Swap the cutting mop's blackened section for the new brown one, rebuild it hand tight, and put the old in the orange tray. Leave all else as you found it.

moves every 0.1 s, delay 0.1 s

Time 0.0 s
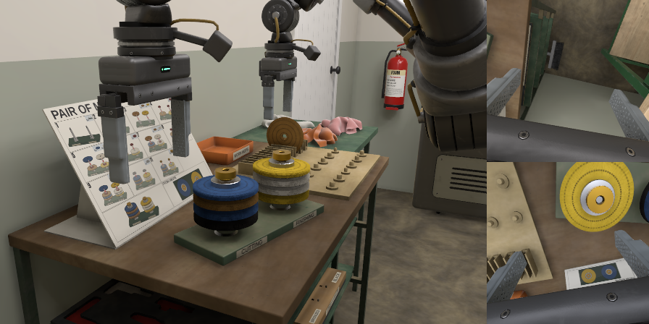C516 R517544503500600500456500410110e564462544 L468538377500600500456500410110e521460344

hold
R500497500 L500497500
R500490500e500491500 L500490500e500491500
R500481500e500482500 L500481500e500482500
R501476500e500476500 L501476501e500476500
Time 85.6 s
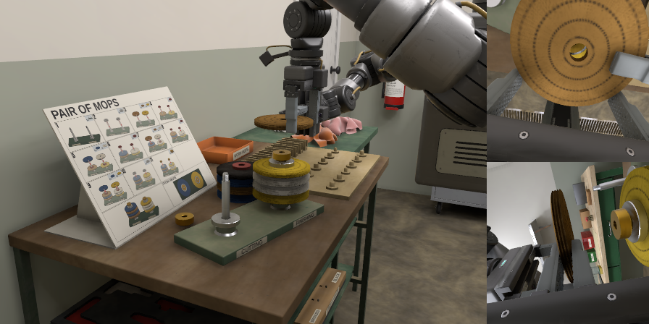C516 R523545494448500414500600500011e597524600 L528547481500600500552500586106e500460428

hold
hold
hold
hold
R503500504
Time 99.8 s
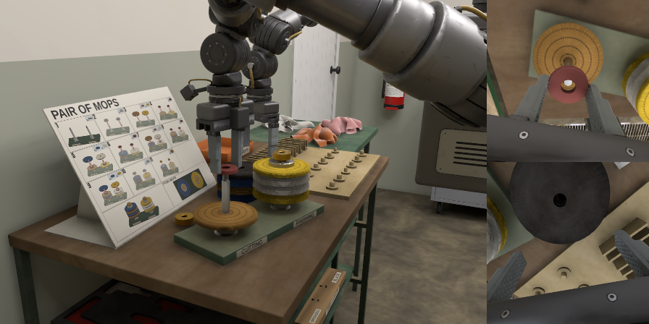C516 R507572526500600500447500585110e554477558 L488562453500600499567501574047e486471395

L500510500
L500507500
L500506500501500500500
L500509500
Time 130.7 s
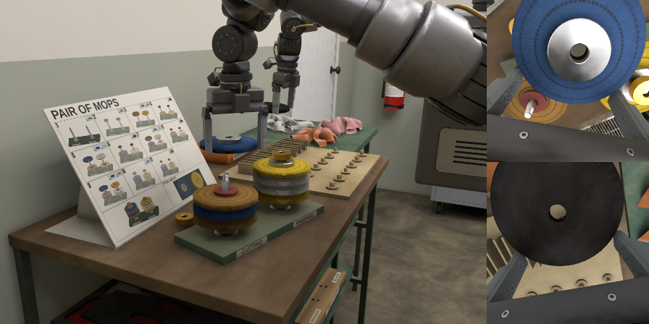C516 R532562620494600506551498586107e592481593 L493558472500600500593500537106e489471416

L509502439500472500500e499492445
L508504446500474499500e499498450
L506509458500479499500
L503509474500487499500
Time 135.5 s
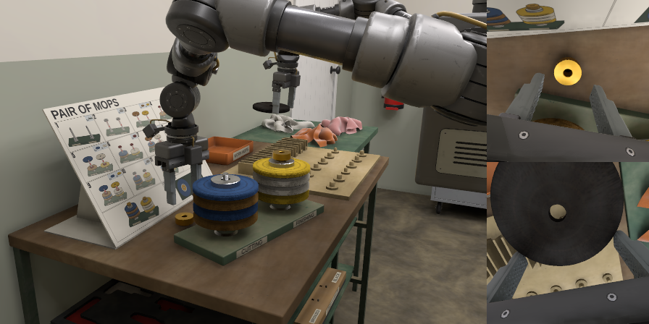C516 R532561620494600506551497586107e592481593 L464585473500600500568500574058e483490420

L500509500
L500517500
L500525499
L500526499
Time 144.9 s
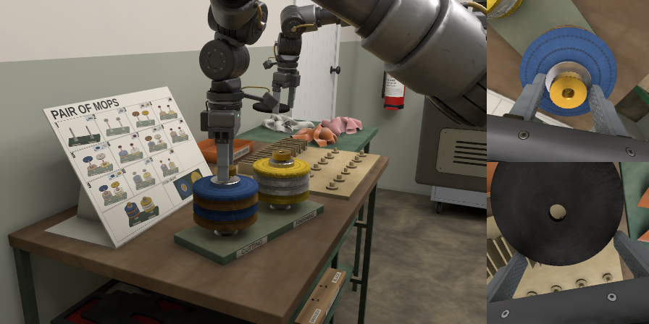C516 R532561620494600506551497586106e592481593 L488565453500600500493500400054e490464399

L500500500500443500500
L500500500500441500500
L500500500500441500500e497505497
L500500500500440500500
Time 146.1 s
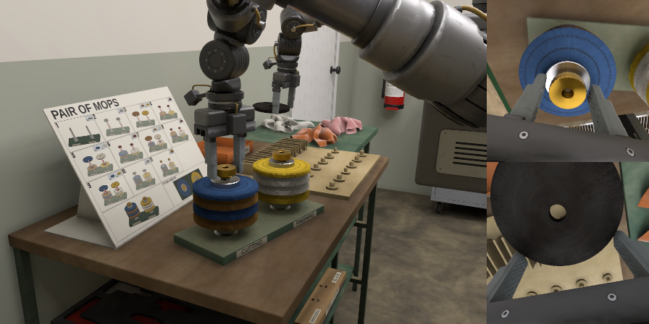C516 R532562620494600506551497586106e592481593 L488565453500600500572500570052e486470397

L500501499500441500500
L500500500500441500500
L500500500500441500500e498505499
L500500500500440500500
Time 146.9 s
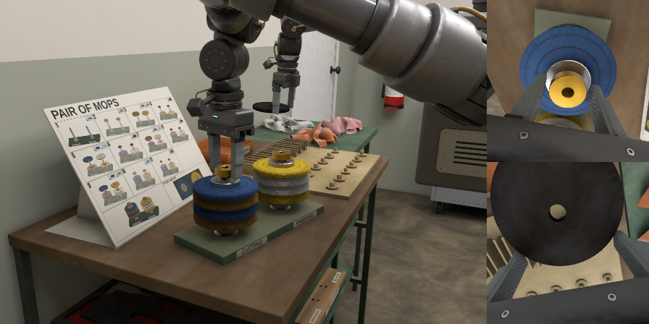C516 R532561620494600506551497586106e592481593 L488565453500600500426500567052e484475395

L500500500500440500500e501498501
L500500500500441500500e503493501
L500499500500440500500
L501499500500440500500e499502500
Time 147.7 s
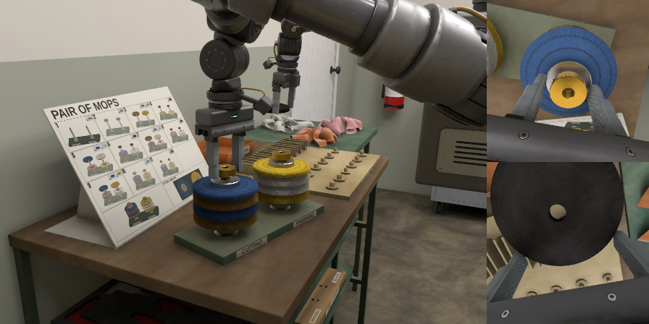C516 R532561620494600506551497586106e592481593 L488565453500600500434500425044e484476395

L501500500500526500490e502495501
L501500500500547500490
L501500500500558500490
L501500500500560500500e503494501
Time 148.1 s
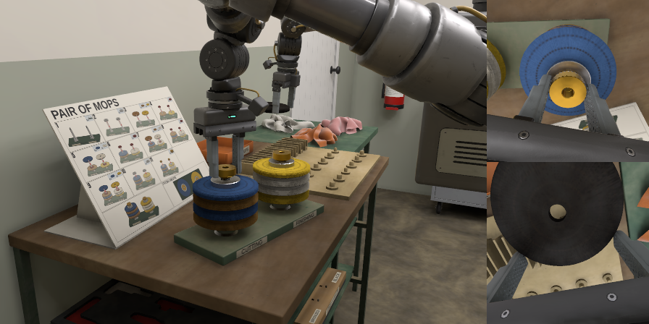C516 R532561620494600506551497586106e592481593 L488565453500600500411500455041e484475396

L501500500500559500500
L501500500500560500500
L501500500500560500500e503494502
L501500500500560500500
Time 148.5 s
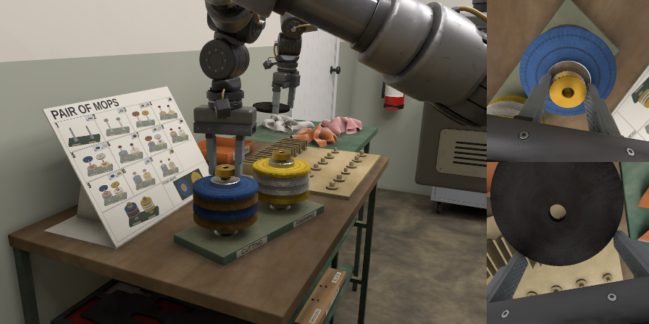C516 R532562620494600506551497586106e592481593 L488565453500600500406500535041e485473396

L501500500500559500500
L501500500500559500500e503495503
L501500500500560500500
L501500500500560500500
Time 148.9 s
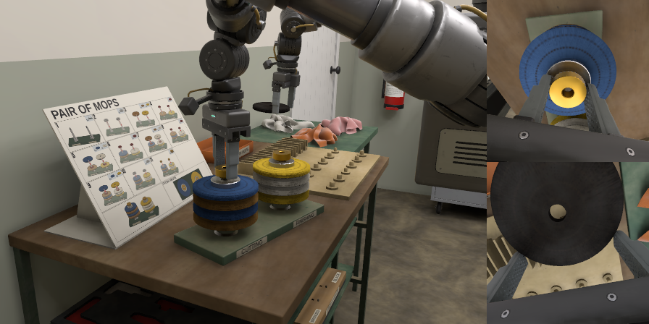C516 R532561620494600506551497586106e592481593 L488565453500600500461500592041e486471396

L501500500500559500500e503494503
L501500500500559500500
L501500500500560500500
L501500500500560500500
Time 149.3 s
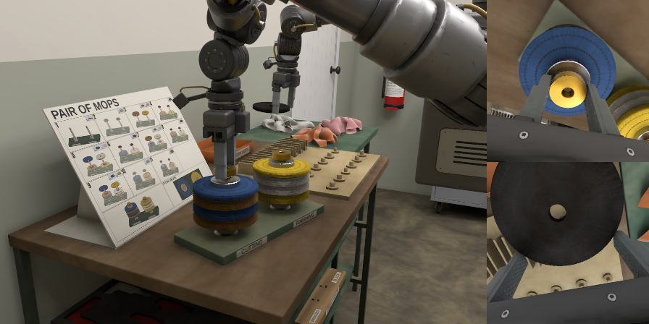C516 R532561620494600506551497586106e592481593 L488565453500600500531500595041e487468397

L501500500500560500500e504493504
L501500500500560500500
L501500500500559500500
L501500500500559500500
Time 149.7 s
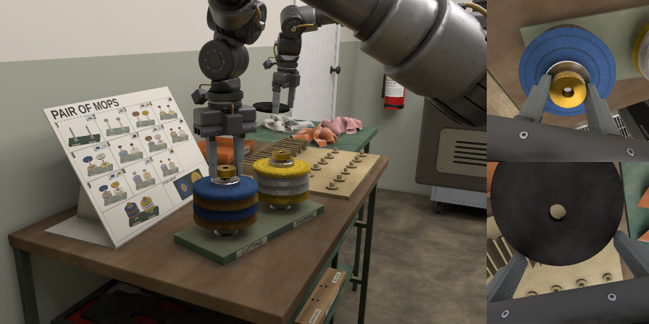C516 R532561620494600506551497586106e592481593 L488565453500600500594500533041e488466398

L501500500500560500500
L501500500500560500500e499502500
L501500500500559500500
L501500500500560500500
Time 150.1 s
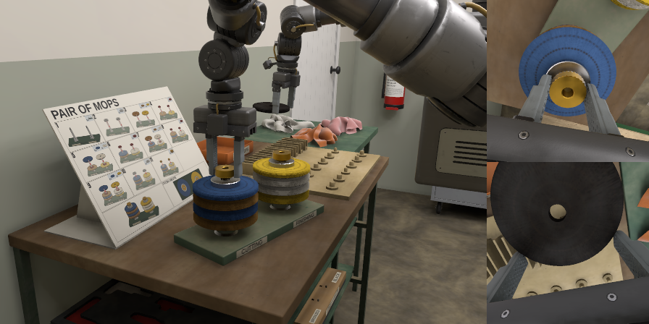C516 R532562620494600506551497586106e592481593 L488565453500600500589500454041e489465398

L501500500500560500500
L501500500500559500500
L501500500500559500500e504493503
L501500500500556500500
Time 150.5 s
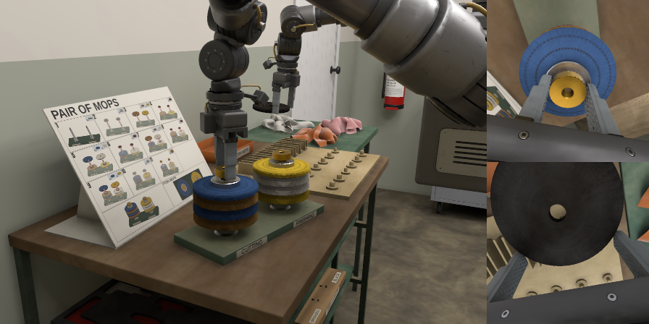C516 R532561620494600506551497586106e592481593 L488565453500600500528500404041e489465399

L501500500500537500500
hold
L501500500500503500500
hold
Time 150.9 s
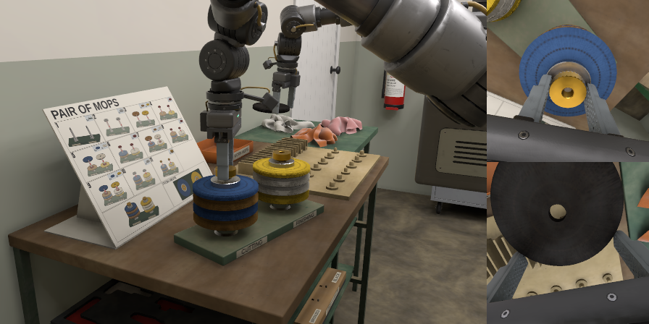C516 R532562620494600506551497586106e592481593 L488565453500600500485500401041e490463400

hold
L501500500500495500514
L501500500500488500511
L501500500500470500500
L500500500500453500500e498504498
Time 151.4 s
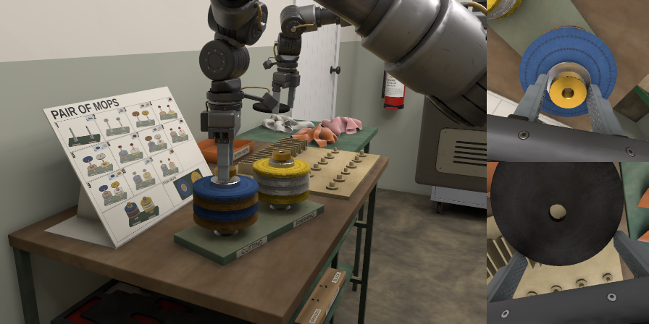C516 R532561620494600506551497586106e592481593 L488565453500600500491500400055e490463400

L499500500500443500500
L499500500500441500500
L500500500500440500500e497505497
L500500499500440500500
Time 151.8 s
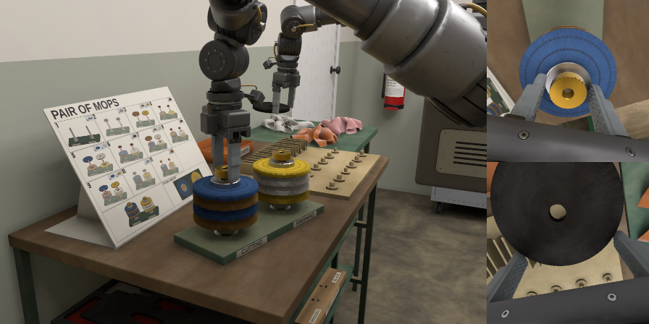C516 R532561620494600506551497586106e592481593 L488565453500600500558500419052e489466399

L501499500500440501500
L500500500500440501500
L500500500500440500500e497504498
L500500499500440500500
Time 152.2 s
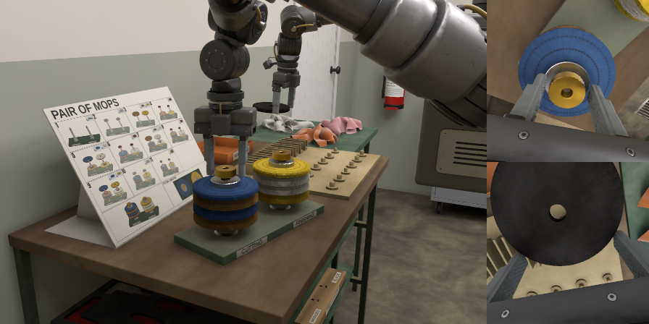C516 R532561620494600506551497586106e592481593 L488565453500600500599500487052e488468398

L500500500500441500500
L500500500500440500500
L500500500500440500500e498504498
L500500500500441500500
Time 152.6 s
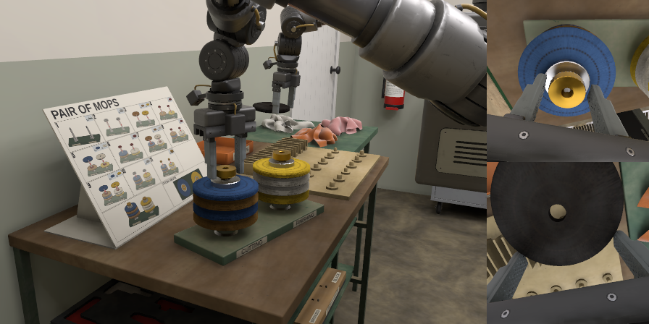C516 R532562620494600506551497586106e592481593 L488565453500600500577500564052e486470397

L500500500500440501500
L501500500500440500500
L501500499500441500500e498504498
L500500499500440500500
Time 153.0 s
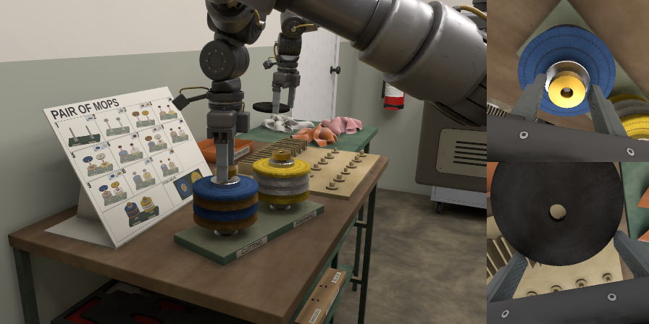C516 R532561620494600506551497586106e592481593 L488565453500600500506500600052e485472396

L500500500500441500500
L500500500500440500500e498504500
L500500500500440500500
L500499500500440500500
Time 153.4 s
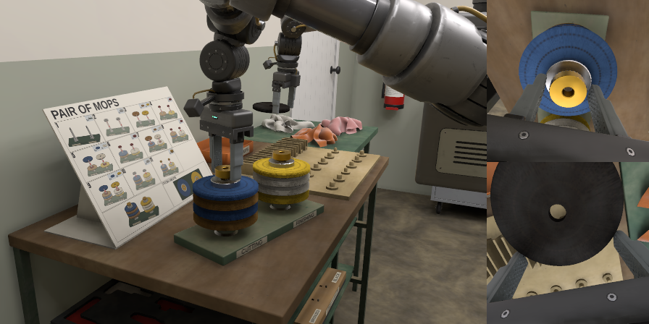C516 R532561620494600506551497586106e592481593 L488565453500600500431500573052e484474395

L500500500500440500500e498505499
L500500499500440500500e503494501
L500500500500441500500
L501499500500441500500e501498500
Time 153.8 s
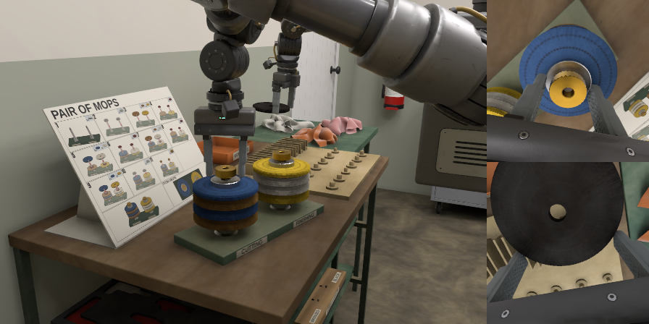C516 R532562620494600506551497586106e592481593 L488565453500600500400500499052e484475396

L501500500500440500500
L500500499500445500460
L500500500500467499460
L500500500500496500460e500498499
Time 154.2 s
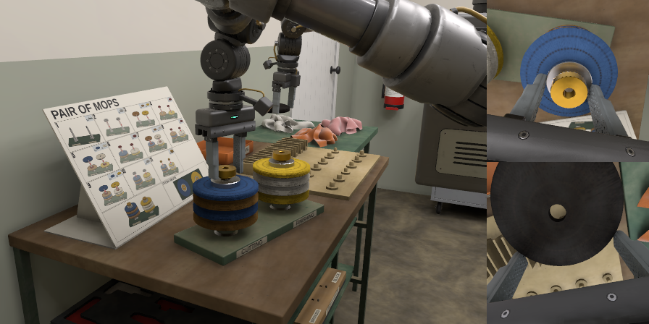C516 R532561620494600506551497586106e592481593 L488565453500600500431499427052e484476396

L500500500500527500500e502494500
L501500500501547500460
L501500500500557500490
L501500500500559500490e502494501
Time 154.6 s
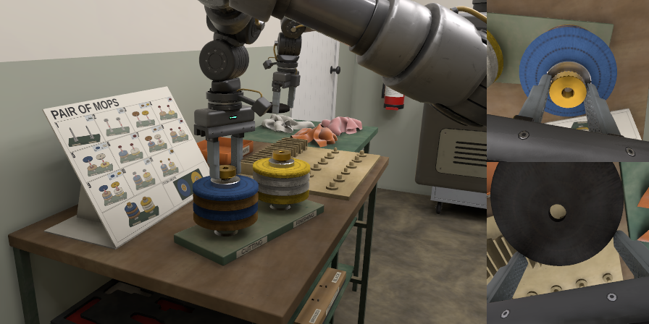C516 R532561620494600506551497586106e592481593 L488565453500600500422500437041e484475396

L501500500500561500490
L501500500500560500500
L501500500500560500500e503494501
L501500500500560500500
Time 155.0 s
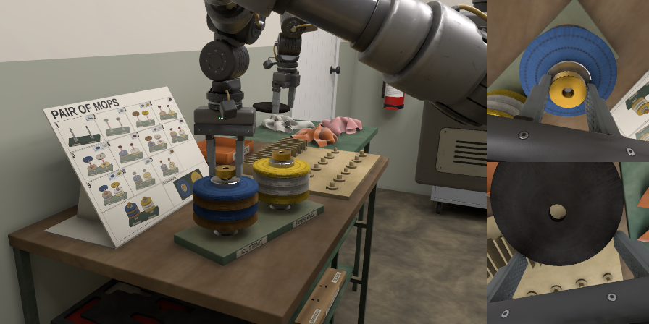C516 R532561620494600506551497586106e592481593 L488565453500600500401500513041e485473396

L501500500500560500500
L501500500500559500500e503494502
L500500500500559500500
L500500500500560500500
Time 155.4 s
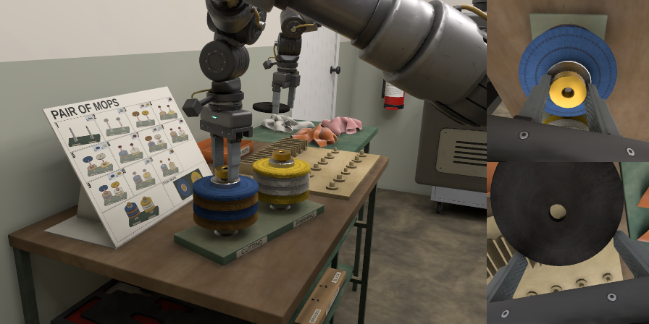C516 R532561620494600506551497586106e592481593 L488565453500600500450500587041e486471397

L500500500500560500500e504494504
L500500500500560500500
L500500500500559500500
L500500500500559500500
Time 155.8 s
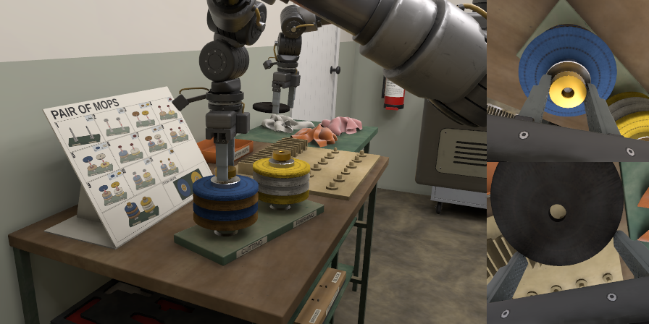C516 R532561620494600506551497586106e592481593 L488565453500600500530500595041e487468397

L500500500500559500500e504494504
L500500500500560500500
L501500500500560500500
L501500500500560500500
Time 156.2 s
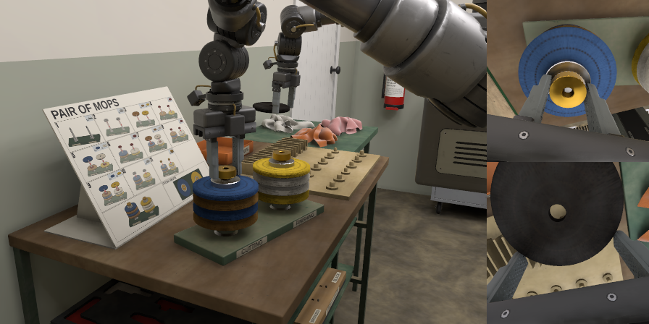C516 R532561620494600506551497586106e592481593 L488565453500600500590500544041e489466398

L501500501500560500500e499501501
L501500501500560500500
L501500500500560500500
L501500500500559500500
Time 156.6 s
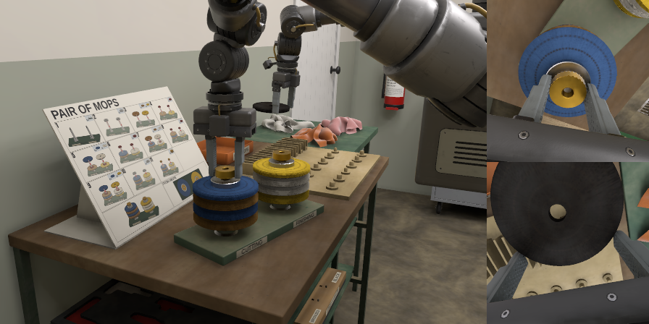C516 R532561620494600506551497586106e592481593 L488565453500600500593500464041e489466398

L501500500500560500500
L501500500500560500500
L501500500500561500500e504493504
L501500500500556500500
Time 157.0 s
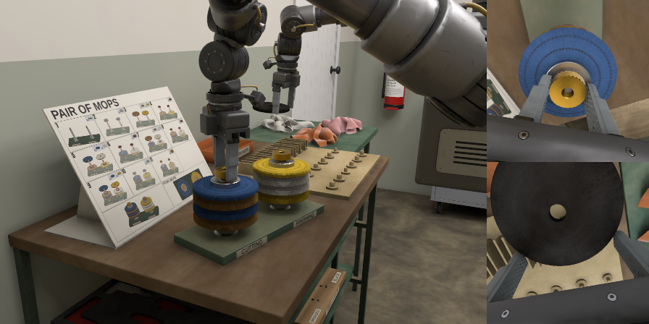C516 R532561620494600506551497586106e592481593 L488565453500600500538500407041e489465399

L501500500500537500500
hold
hold
L501500500500500500500
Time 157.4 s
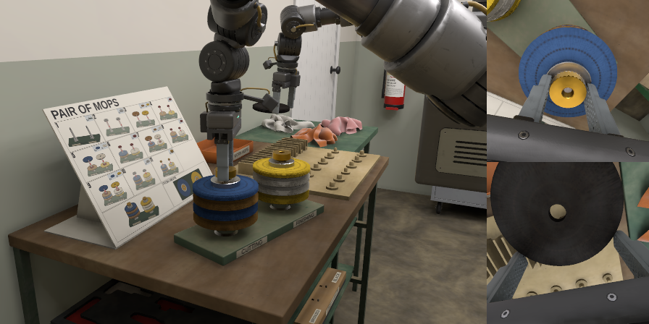C516 R532562620494600506551497586106e592481593 L488565453500600500486500401041e490463400

hold
L501500500500498500515
L501500500500493500511
L501500500500480500500
L500500500500461500500
